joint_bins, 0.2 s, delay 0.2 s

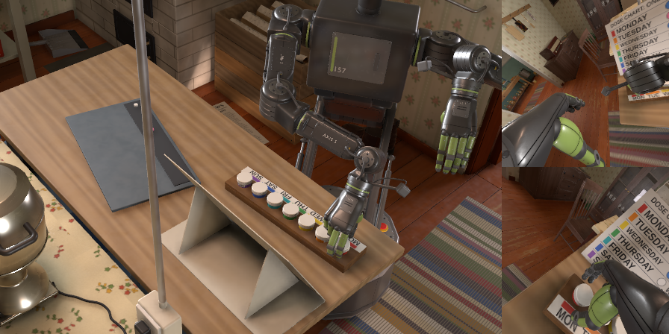R joints 82 -5 -93 62 47 -84 90, 581 63 53, 0 -1 -100, 95 -33 0, 62, tips 15 9 124, 24 84 125, 6 86 124, -10 40 59, -22 41 54. L joints 92 61 -59 120 76 -98 54, 436 246 285, 0 0 -100, -100 0 0, 96, tips 15 12 123, 21 -106 124, 4 -106 125, -13 -107 122, -28 -104 102. Torso joints 339. Base. Camera 1689 77 1262, -72 -17 -67, -26 96 4

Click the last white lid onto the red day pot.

132 129 131 131 130 123 127 162 128 128 128 128 128 128 128 128 128 128 128 129 128 127 129 128 128 128 128 128 128 128 255 128 128 128 128 128 128 128 128 128 128 128 128 128 128 128 128 128 128 128
